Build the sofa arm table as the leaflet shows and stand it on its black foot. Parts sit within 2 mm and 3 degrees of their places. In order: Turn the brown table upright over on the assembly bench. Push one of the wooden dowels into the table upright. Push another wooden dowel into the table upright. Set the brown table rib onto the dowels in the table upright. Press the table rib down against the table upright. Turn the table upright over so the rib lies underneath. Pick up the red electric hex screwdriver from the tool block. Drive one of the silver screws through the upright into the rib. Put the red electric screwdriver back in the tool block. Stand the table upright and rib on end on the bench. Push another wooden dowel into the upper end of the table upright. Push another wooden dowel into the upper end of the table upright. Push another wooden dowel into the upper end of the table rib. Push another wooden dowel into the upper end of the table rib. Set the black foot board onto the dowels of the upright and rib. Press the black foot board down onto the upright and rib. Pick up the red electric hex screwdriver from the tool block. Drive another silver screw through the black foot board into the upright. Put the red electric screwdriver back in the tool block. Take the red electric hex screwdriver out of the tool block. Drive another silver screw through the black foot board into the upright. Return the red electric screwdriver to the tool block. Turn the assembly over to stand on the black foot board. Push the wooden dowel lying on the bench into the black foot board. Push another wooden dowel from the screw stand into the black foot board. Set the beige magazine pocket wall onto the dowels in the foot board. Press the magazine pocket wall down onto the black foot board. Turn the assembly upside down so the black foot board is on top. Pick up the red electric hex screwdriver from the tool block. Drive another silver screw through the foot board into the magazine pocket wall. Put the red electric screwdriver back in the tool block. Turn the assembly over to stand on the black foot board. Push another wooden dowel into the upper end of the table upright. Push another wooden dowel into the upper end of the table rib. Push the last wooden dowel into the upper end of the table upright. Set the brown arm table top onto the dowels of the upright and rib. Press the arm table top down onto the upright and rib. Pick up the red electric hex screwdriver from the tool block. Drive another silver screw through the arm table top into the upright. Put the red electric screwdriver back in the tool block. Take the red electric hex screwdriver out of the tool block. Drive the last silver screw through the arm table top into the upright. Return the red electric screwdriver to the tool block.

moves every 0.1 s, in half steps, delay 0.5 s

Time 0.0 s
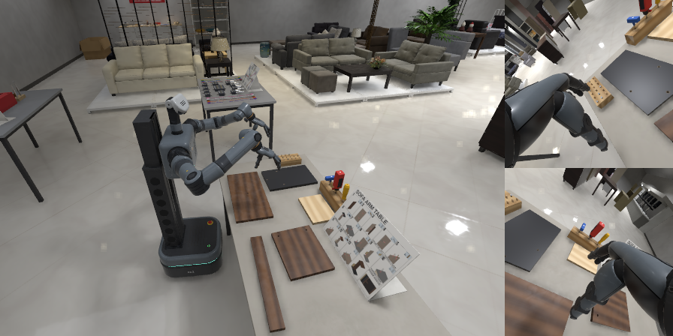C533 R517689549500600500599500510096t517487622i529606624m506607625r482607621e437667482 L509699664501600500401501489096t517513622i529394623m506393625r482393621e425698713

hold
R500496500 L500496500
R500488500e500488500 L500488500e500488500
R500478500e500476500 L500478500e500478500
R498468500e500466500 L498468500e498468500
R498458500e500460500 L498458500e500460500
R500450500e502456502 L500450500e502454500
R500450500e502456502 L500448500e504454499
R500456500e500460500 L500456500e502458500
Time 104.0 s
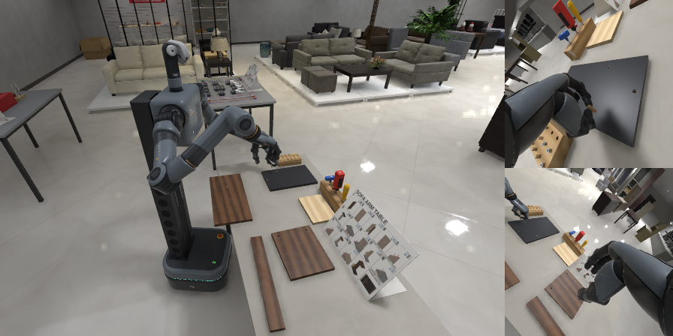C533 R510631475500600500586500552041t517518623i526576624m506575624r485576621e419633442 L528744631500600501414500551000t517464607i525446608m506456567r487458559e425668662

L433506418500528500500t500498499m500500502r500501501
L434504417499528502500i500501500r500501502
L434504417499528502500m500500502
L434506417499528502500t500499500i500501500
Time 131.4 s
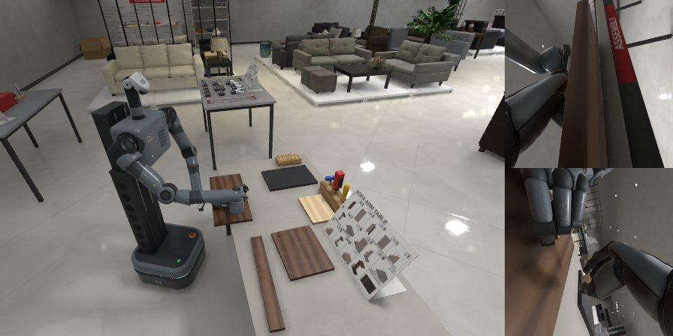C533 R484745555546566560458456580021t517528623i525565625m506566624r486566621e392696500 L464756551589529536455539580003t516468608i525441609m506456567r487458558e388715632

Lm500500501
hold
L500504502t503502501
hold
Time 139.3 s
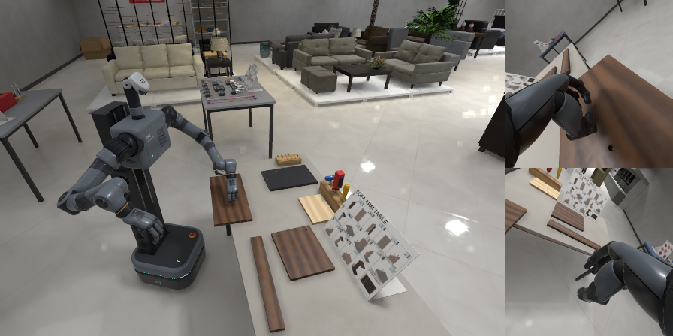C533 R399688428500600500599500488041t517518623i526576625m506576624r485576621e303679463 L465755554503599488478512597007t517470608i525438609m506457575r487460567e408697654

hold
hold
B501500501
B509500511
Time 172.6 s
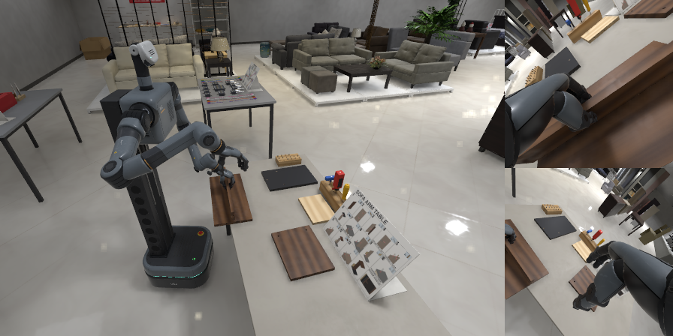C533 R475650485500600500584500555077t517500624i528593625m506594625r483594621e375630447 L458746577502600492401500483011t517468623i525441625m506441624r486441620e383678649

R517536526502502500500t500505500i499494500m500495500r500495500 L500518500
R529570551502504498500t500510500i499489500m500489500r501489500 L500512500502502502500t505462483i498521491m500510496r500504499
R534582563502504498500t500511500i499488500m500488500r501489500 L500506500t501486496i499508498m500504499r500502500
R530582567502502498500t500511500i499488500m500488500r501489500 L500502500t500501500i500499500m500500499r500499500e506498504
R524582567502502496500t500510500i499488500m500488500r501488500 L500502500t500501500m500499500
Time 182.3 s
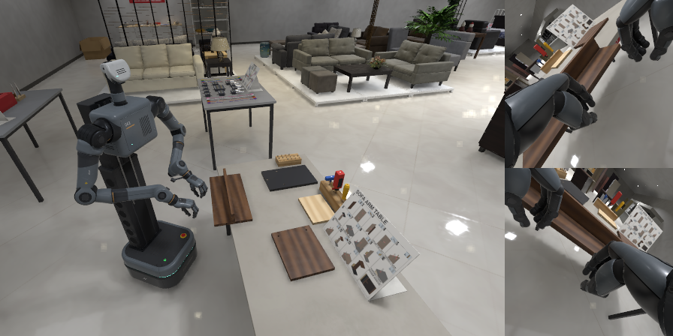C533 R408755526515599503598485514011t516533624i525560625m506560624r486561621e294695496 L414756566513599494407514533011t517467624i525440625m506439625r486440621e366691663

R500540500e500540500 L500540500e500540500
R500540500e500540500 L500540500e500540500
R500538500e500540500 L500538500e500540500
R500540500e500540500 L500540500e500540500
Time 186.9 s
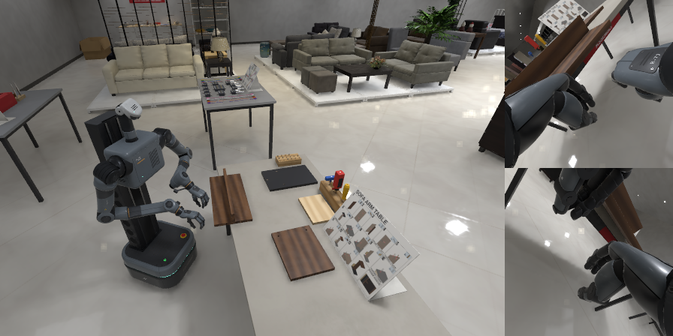C533 R411789538534592479593464496041t516518623i526576625m506576624r485575621e288750521 L414773566513599494407515533011t517467624i525440625m506439625r486440621e370739666

R502480518498498472500 L544444528502504500500e369574365
R502480518500498470500 L556446540504506500500e419544364
R504478522500494468500 L568452546504508502500e496518408
R504476524500490466500 L574454550502510502500e564500476
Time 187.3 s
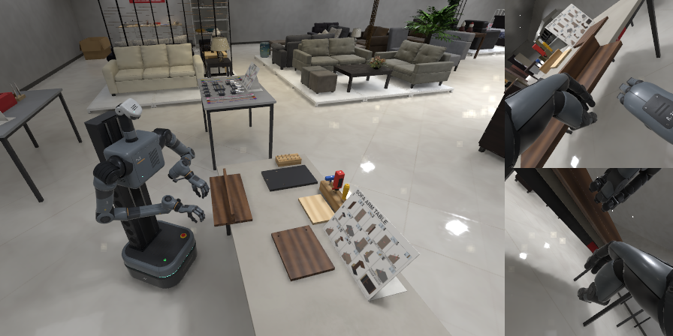C533 R412783544553581474583444494041t516518623i526576625m506576624r485576621e287749519 L417755567513599494407514535011t517467624i525440625m506439625r486440621e374739664

R504478522502488466500 L576452552502510502500e592488508
R504478520504486466500 L574450554504510502500e588484504
R504480518504482468500 L570450554504510502500
R504482516504480470500 L566446560502512502500
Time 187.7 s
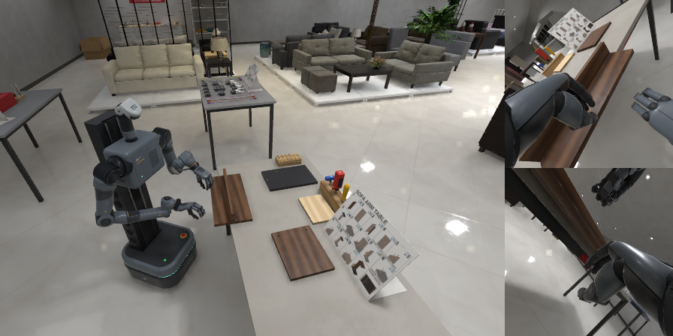C533 R413778549569568474569428495041t516518623i526576625m506576624r485576621e290750512 L425742573511599494409512539011t517467624i525440625m506439625r486440621e352752639

R504482516506480472500 L558444566502512502500
R504482514506478472500 L546444572502512502500e568468516
R504482514504476472500 L536444576504512502500e562458552
R506484514504476474500 L528444578504512504500e552448582
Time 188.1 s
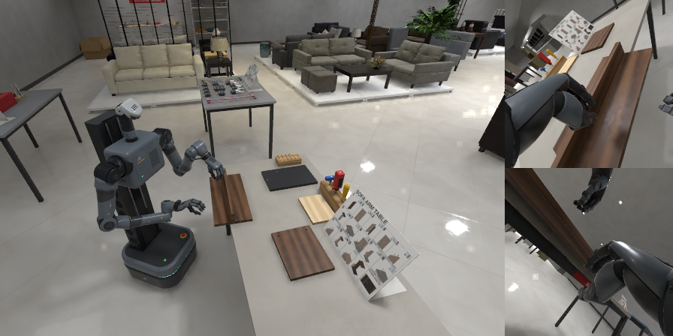C533 R414772554586548481548413499041t516518623i526576625m506576624r485576621e298750504 L441732585508600496412509546011t517467624i525440625m506439625r486440621e368751636

R508482514506476472500 L518442584502512504500e539442594
R514484516504478474500 L510442584502512504500e523440596
R532486518504482480500 L504442584502512504500e511434594
R542490516504488486500 L502442584502514504500e500430592
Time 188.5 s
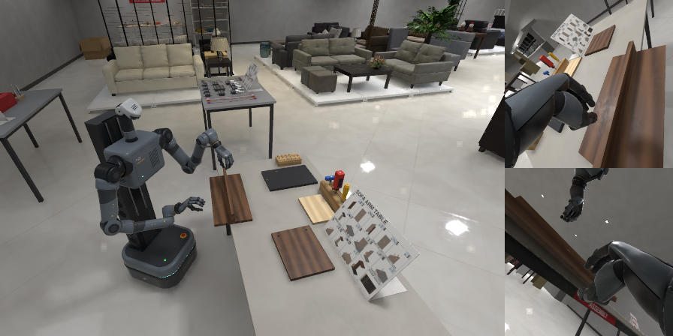C533 R415767558596527497527404501041t516518623i526576625m506576624r485576621e307749496 L454719599506600496416507554011t517467624i525440625m506439625r486440621e384745636

R528494510 L502444586502514504500e492426588
R508498502500498498500 L500450576502510504500e488432572
L498470540500506502500e490462538
R500500498
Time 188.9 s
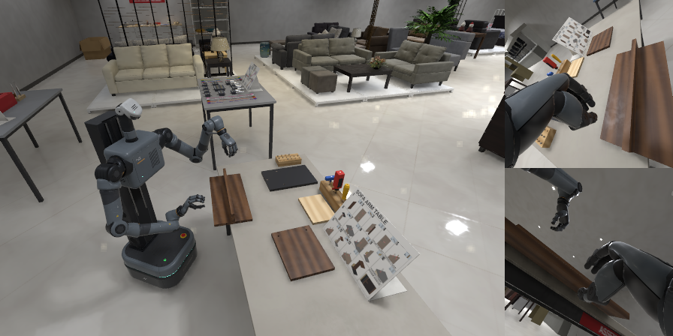C533 R417763562599507515507400502041t516518623i526576625m506576624r485576621e318747492 L458707617503600499422503562011t517467624i525440625m506439625r486440621e393732656

hold
hold
hold
hold
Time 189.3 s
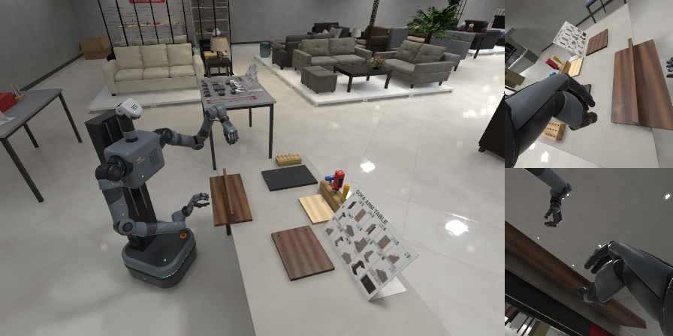C533 R423762565598500521500400500041t516518623i526576625m506576624r485576621e326747494 L458694635500600500428500570011t517467624i525440625m506439625r486440621e392717674

R498500502
L500500500
hold
hold
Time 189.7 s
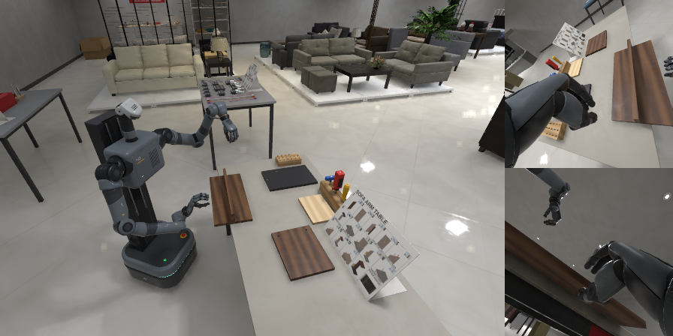C533 R423762564598500521500400500041t516518623i526576625m506576624r485576621e326747494 L458693636500600500429500570011t517467624i525440625m506439625r486440621e392715675

R514498502
R530498504
R538500506
R540500506
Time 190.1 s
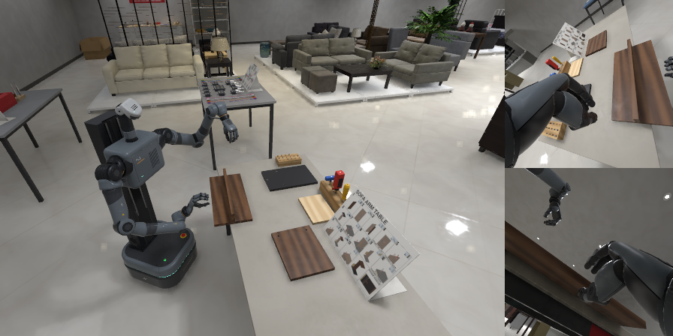C533 R422762565598500521500400500041t516518623i526576625m506576624r485576621e326747494 L458693636500600500429500570011t517467624i525440625m506439625r486440621e392715675

R542498508
R542500508
R542500508
R538500508
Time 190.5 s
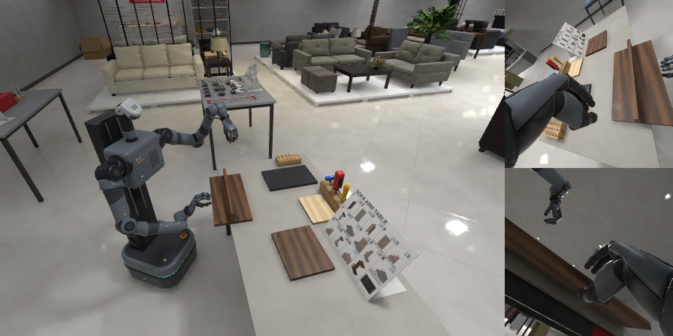C533 R427762565598500521500400500041t516518623i526576625m506576624r485576621e328747495 L458693636500600500429500570011t517467624i525440625m506439625r486440621e392715675

R522500506
hold
hold
Rt501503501i500497500m500498500r500496499
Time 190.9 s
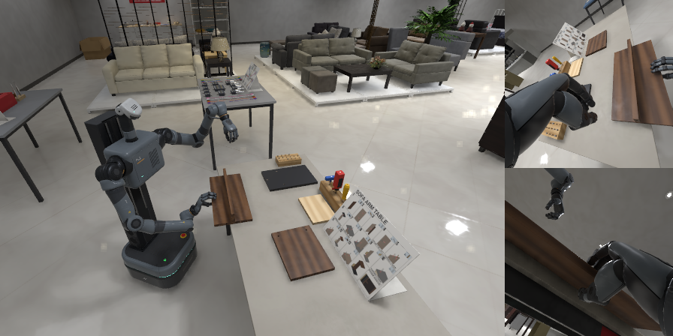C533 R437761567598499521499400500041t516518623i526576625m506576624r485576621e337747500 L458693636500600500429500570011t517467624i525440625m506439625r486440621e392715675

Rt501505501i499495500m500495500r501494499
Ri499495500
Rt500505500i499494500m500495500r500495500
Rt500505500i499494500m500495500r500496500
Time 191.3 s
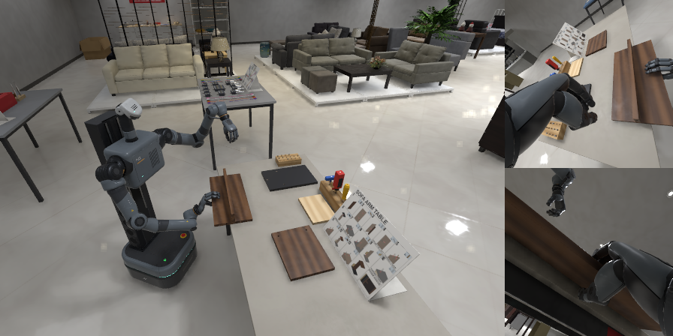C533 R440761568598500521500400500041t516518623i526576625m506576624r485576621e340746502 L458693636500600500429500570011t517467624i525440625m506439625r486440621e392715675

Rt500505500i499494500m500495500r500496500
Rt500505500i499494500m500495500r500496500
Rt500505500i500499500m500495500r500496500
Rt500505499m500495500r500496500
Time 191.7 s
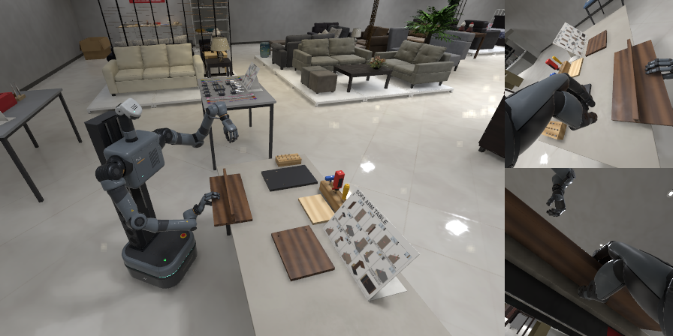C533 R440762568598500521500400500032t517522624i526571625m506571624r485570621e340746502 L458693636500600500429500570011t517467624i525440625m506439625r486440621e392715675

Rt500505500m500501500r500496500
Rt500505500m500501500r500501500
hold
Rt500501500i500498500m500499500r500499500
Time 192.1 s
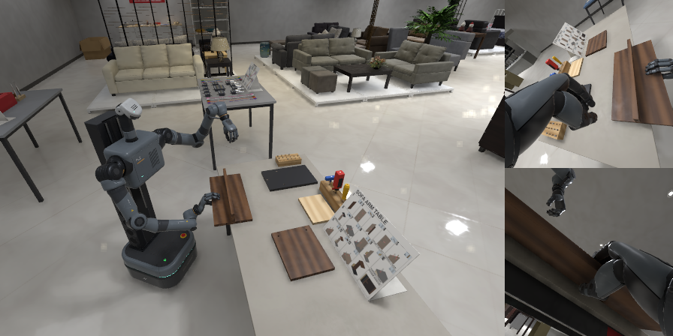C533 R440761568598500521500400500021t517528624i525565625m506566625r486565621e339746502 L458693636500600500429500570011t517467624i525440625m506439625r486440621e392715675

Rt502517493i499487496m500493497r500496499
Rt504534483i498477491m500488495r500494498
Rt507544473i498471487m500484493r501491497
hold
Rr501492498
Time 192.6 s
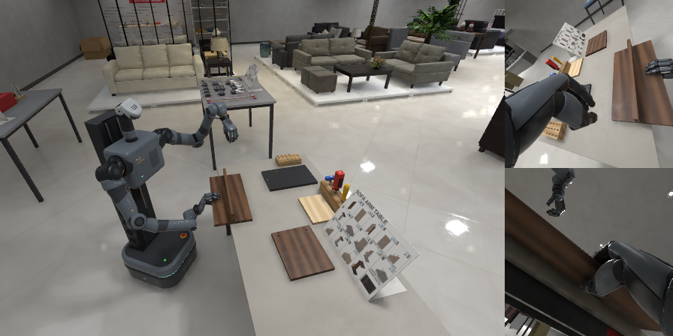C533 R440761568598500521500400500016t517534624i525566625m506566625r486565621e339746502 L458693636500600500429500570011t517467624i525440625m506439625r486440621e392715675

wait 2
R500490498500500506500
R502480498498500512500
R502472498498500512500
R502466500498500512500e478502482
R502458500498500518500t508545472i498475488m500488495
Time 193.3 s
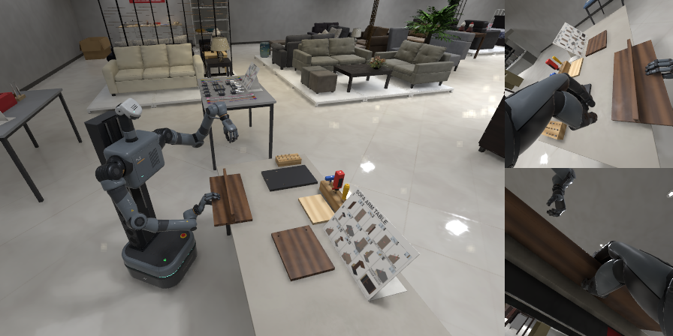C533 R440761568598500521499400500011t517536623i525564625m506564624r486564621e340746502 L458693636500600500429500570011t517467624i525440625m506439625r486440621e392715675

R502448502496500524500
R502442502494500528500
R502440502494500532500
R500434504494500534500
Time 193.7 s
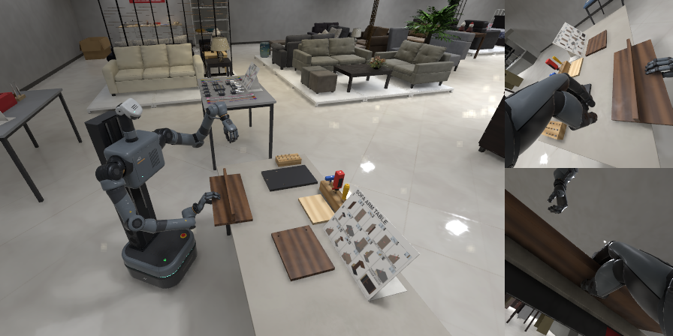C533 R440759568598507521507400502011t517534623i525562624m506562624r486562621e337746498 L458693636499600500429500570011t517467624i525440625m506439625r486440621e392715675

R498434506494500532500
R498444506494500528500e437532610
R500450500496502518500e459520604
R502454498498502514500e488508566
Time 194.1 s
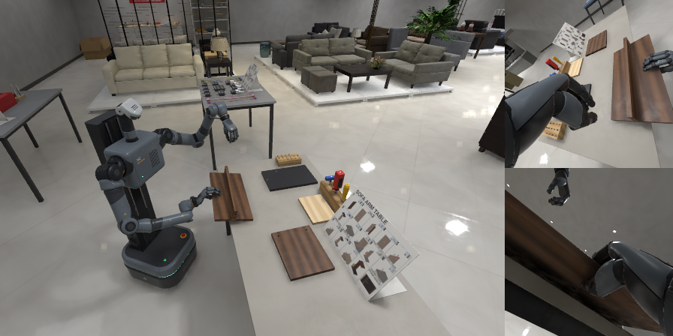C533 R442750568594529520528404506011t517534623i525562624m506562624r486562621e328747495 L458693636499600500429500570011t517467624i525440625m506439625r486440621e392715675

R506452500496500520500e534498500
R508448504494498530500r501492497e582484444
R508446508492500534500e608470427
R508446508492500534500e608464451
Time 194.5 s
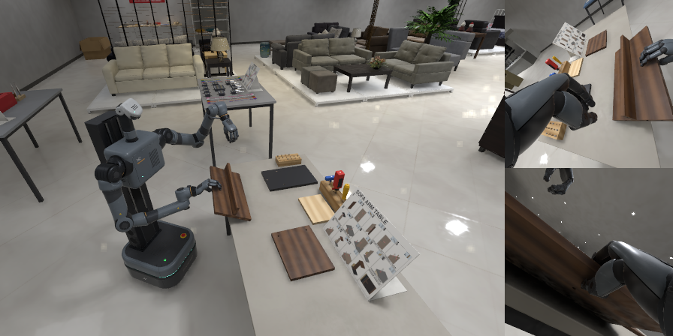C533 R442740568585550518549413511011t516534623i525562624m506562624r486562621e317752509 L458693636499600500429500570011t517467624i525440625m506439625r486440621e392715675

R510444506492500534500e602460473
R510446506492500532500e600454483
R512448504492500532500e598444485
R514452504494500532500e594438489
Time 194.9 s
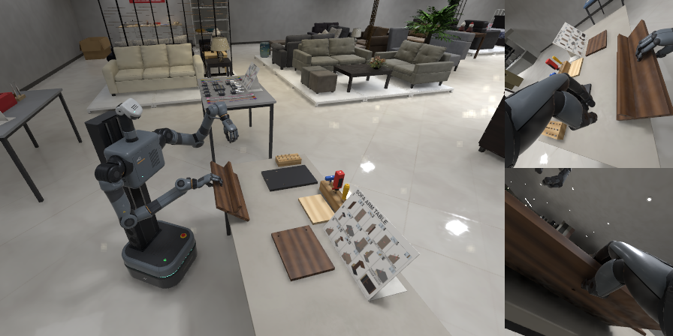C533 R444732568575565516563424513011t516534623i525562624m506563624r486563621e324752510 L458693636500600500429500570011t517467624i525440625m506439625r486440621e392715675

R514450502494502532500e588432496
R514448504492502532500e586424500
R516438504492500532500e582414500
R518428504494500532500e578400500
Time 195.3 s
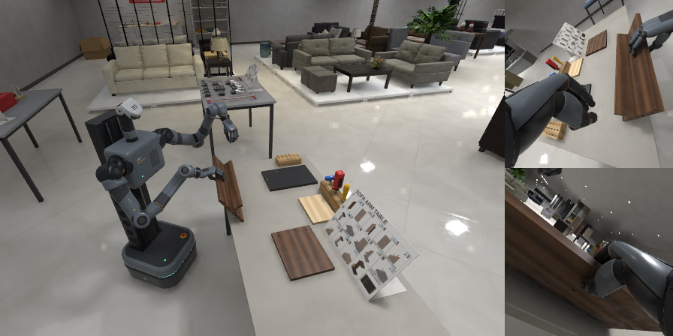C533 R447723570551585511583447518011t516535623i525563624m506563625r486563621e353740502 L458693636500600500429500570011t517467624i525440625m506439625r486440621e392715675

R518420506494500530500e572388500
R516416504492500530500e562382504
R510430502494500522500e540408504
R502460502498500508500e516456502
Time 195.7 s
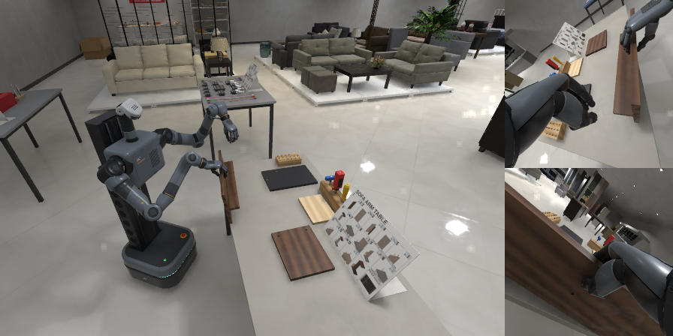C533 R449717570530595506593470520011t517536623i525564625m506563625r486563621e367728502 L458693636499600500429500570011t517467624i525440625m506439625r486440621e392715675

Re502490498
R498488498
hold
R498488500 B504500503
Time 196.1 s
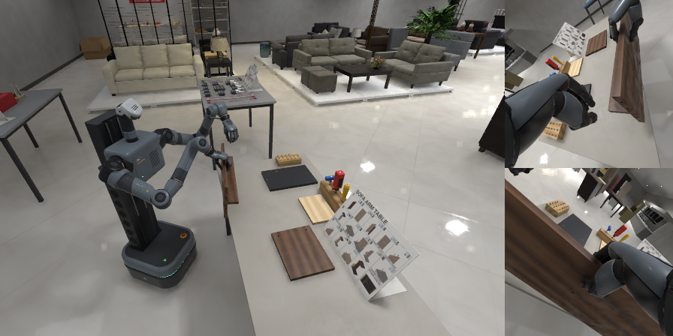C533 R453702571502600500598498521011t517536623i525564625m506563625r486562621e384701503 L458693636499600500429500570011t517467624i525440625m506439625r486440621e392715675

B516500511
B531500518
L506504500500500500500 B544500520
B552500522
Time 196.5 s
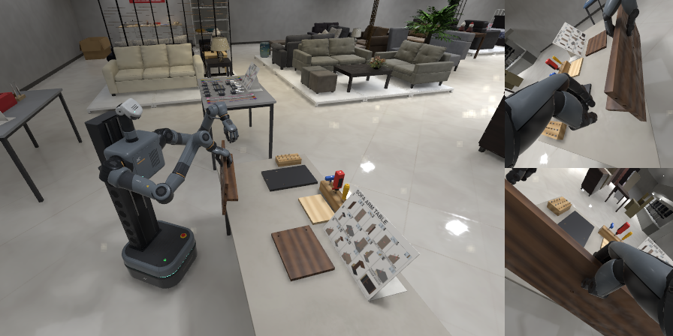C533 R453700571499600500598501521011t517536623i525564625m506563625r486562621e385700503 L458693636499600500429500570011t517467624i525440625m506439625r486440621e392715675

R502492496 L500500498 B556500527
L494496501 B556500529
B550500528
Rt507543473i498472487m500486493r501493498 B540500524
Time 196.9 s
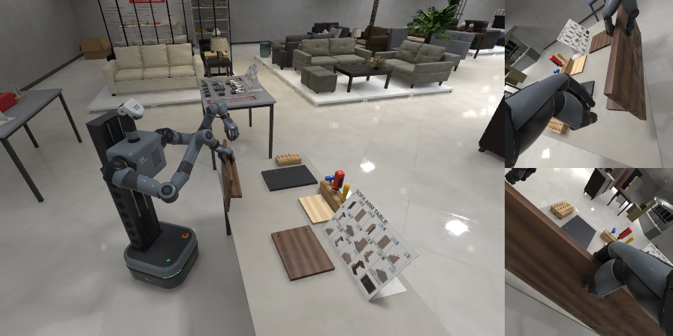C533 R462699577500600500596500527011t517536623i525564625m506563625r486562621e402700505 L463693643500600500425500566011t517467624i525440625m506439625r486440621e397715677

B527499515
R490484498 L490492498 B512499505
hold
hold
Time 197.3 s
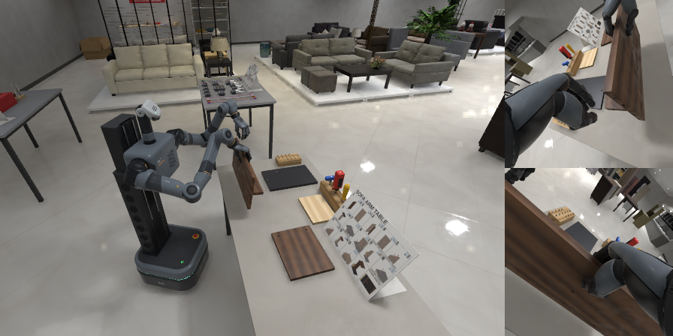C533 R486700584500600500593500536011t517536623i525564625m506563625r486562621e431700507 L480693649500600500419500559011t517467624i525440625m506439625r486440621e410715678

hold
hold
hold
hold
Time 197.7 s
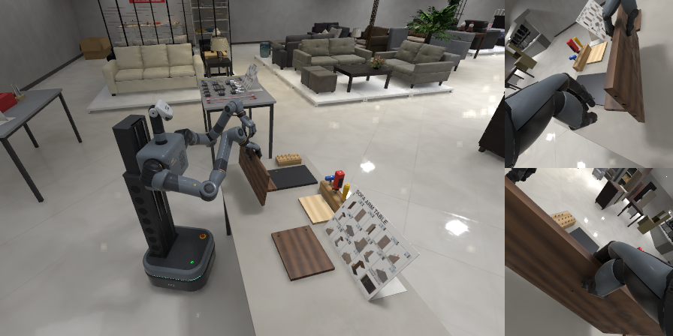C533 R496701588499600500592501539011t517536623i525564625m506563625r486563621e440700507 L488694653499600500417500556011t517467624i525440625m506439625r486440621e415715678

hold
hold
hold
B500500500 E498499
